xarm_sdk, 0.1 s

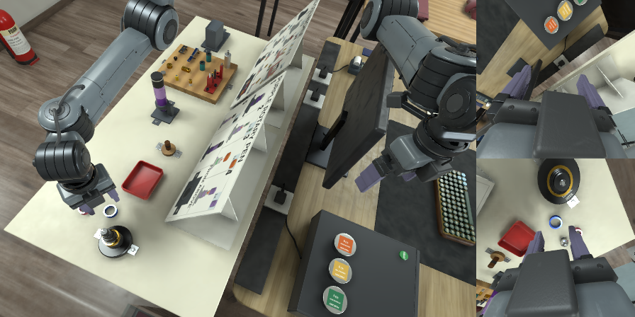R 395 -541 956, 0 0 -100, 34 -94 0, 51. L 573 32 1181, 0 0 -100, 0 -100 0, 94. Base. Camera 698 -355 1610, -46 23 -86, 28 95 11
right.set_servo_cartesian([394.6, -541.1, 956.1, -179.8, 0.0, 19.9])
right.set_gripper_position(460)
left.set_servo_cartesian([573.1, 31.7, 1180.8, 180.0, 0.0, 0.0])
left.set_gripper_position(850)
base.move(0.0, 0.0, 0.0)

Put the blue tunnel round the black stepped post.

right.set_servo_cartesian([394.4, -540.8, 935.7, -180.0, -0.1, 19.9])
left.set_servo_cartesian([573.4, 31.7, 1180.9, 180.0, 0.0, 0.0])
base.move(0.1, 0.0, 0.0)
